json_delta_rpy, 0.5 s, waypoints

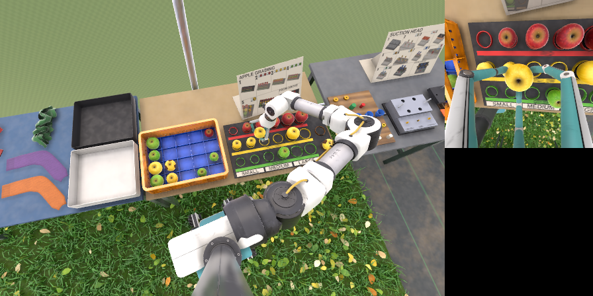R 430 -430 131, 7 8 -99, -67 -74 -10, 57, tips 0 -34 198, 30 18 199, -31 18 199. Base. Camera 27 -34 1253, 33 -13 -93, -39 -92 0

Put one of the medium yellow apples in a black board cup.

{"arm": {"position": {"x": -21.2, "y": -42.8, "z": -68.7}, "rotation": {"roll": -0.1, "pitch": 0.0, "yaw": 0.0}, "grip": 0.24, "thumb": {"thumb_x": 0.0, "thumb_y": 25.1, "thumb_z": -6.4}, "index": {"index_x": -34.6, "index_y": -20.9, "index_z": -12.8}, "middle": {"middle_x": 34.3, "middle_y": -20.9, "middle_z": -12.4}}, "base": {"forward": 0.0, "left": 0.1, "turn_left": 0.0}}
